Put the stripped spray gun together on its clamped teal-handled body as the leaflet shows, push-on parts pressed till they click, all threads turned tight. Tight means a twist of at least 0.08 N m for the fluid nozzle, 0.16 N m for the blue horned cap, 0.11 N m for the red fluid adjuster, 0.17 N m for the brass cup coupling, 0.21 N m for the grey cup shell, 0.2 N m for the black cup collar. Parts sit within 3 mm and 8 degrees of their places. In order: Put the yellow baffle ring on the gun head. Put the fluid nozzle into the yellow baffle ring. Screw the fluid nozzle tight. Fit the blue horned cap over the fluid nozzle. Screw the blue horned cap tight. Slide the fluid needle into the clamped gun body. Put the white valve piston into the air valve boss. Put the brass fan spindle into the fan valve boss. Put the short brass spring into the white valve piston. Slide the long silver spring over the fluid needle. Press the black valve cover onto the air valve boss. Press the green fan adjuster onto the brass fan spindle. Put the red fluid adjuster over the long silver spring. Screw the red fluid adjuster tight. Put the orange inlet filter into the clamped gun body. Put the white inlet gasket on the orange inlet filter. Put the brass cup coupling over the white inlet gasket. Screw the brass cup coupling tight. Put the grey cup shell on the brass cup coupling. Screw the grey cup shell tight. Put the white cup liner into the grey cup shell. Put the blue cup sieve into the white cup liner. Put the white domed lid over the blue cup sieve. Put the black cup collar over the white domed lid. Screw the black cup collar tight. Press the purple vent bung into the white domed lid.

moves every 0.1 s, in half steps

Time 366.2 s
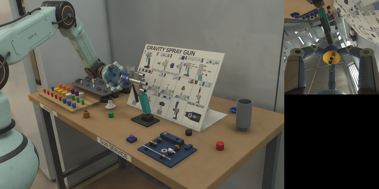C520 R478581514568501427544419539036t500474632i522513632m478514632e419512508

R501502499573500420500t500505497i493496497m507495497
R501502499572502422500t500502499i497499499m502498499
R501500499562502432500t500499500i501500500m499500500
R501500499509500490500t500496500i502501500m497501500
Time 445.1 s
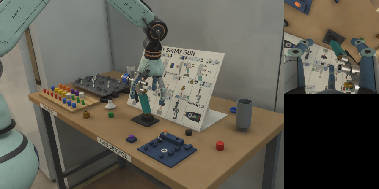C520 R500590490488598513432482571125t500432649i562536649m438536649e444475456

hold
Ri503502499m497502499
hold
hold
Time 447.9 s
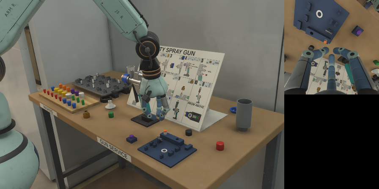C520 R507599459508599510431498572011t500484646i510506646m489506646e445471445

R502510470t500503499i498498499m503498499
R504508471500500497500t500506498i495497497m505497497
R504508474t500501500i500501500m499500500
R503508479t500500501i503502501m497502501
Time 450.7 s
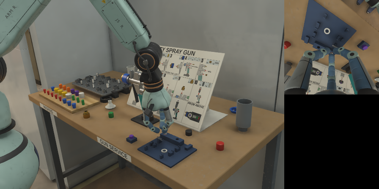C520 R508605448510599510431500572010t500487646i511507647m489507646e449474441

R501520499
R504540496
R504542496500502500500
R501534499t500505500i496497500m504498500
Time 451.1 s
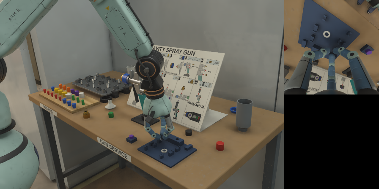C520 R509611447510599510431500572010t500487646i511507647m489507646e453478441

R500518500
Rt500505500i496497500m504497500
Rt500505500i499500500m499500500
Rt500501500i497499499m502499499
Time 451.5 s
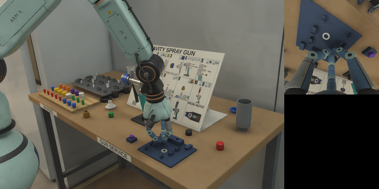C520 R509614447510599510431500573002t500492647i508504647m491504647e454479441

R499492501t500505497i492496496m507496496
R499480504t500504498i493496497m507496497
R500464518497500500500t500503498i494497497m506497498
R501450535496500499500
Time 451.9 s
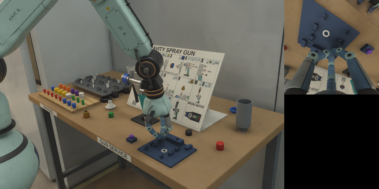C520 R509609449510599509431501573000t500493647i507504647m492504647e452477442

R499434558488500495500
R493422577480500493500
R490418587474500490500
R488420586472500489500
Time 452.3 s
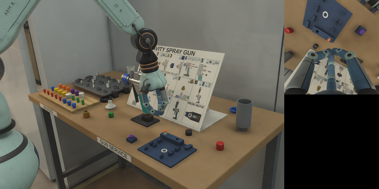C520 R508593464516599496431514571000t500493646i507504647m492503647e440468450

R488422580468502488500
R488426574467502486500
R485448559477500490500
R484472542487500494500
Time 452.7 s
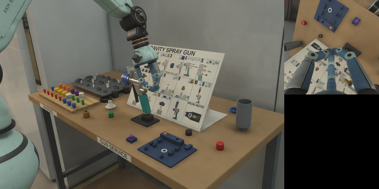C520 R505578480525594476434535566000t500493646i507504647m492503647e431466459

R485488526
R490498515
R495502506
R497502503
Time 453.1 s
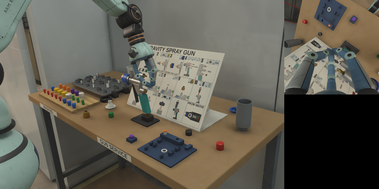C520 R502576484526593473434538565000t500493646i507504647m492503647e429465460

hold
R499500501
hold
hold
hold
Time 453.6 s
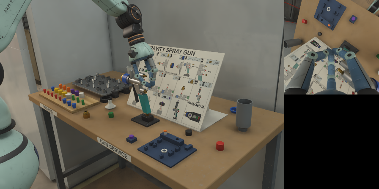C520 R502576484526593473434537565000t500493646i507504647m492503647e429465461

R505500507496498496500
R508500515491498492500
R504500520493498493500
R497500516496498496500
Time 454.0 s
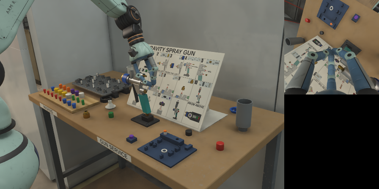C520 R503576487530590470435543563000t500493646i507504647m492503647e430467463

R492500512
R492500509
R492500509
R492500509
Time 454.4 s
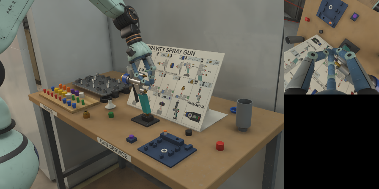C520 R501576489531590469435544562000t500493646i507504647m492503647e429467464

R491500510
R491500510
R493500507
R496500504
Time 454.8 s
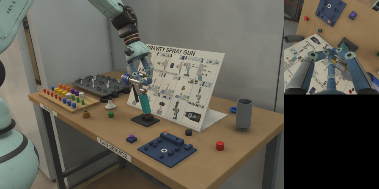C520 R500576491531590469435544562000t500493646i507504647m492503647e428467465

hold
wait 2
Rt500502499i496498497m504499497
Rt500497500i501501499m499502499
Rt500491500i507505499m494505499
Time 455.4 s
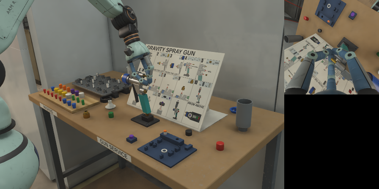C520 R499576491531590469435544562001t500492646i508504647m492504646e428467465

Rt500489500i509506500m492506500
Rm491506500
Rm494504501
Rm498501500
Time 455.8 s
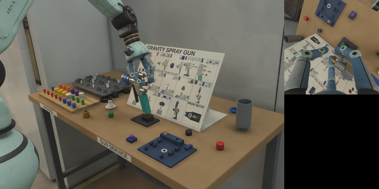C520 R499576491531590469435544562022t500481646i516509647m483510646e428467465

hold
R499502499504500504500t500498500i502501500m499501500
R499504499514502515500
R500506500526502525500
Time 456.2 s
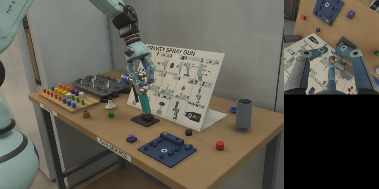C520 R499577491526593473433538564025t500480646i518510647m482510646e429467464

R501510501535504533500
R501510501536504535500
R501508501530502529500
R499504504521502519500
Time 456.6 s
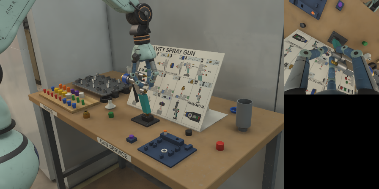C520 R498579492503600495430505571026t500479646i518511647m482511646e434468459

R493500507
R491500508503500503500
hold
R501500499
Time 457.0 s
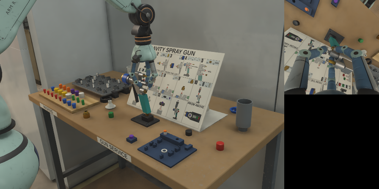C520 R497579493499600500430500572027t500477647i518511647m482511646e435468458

R508500494
R508500491t500502500
Rt500501500
R501500499
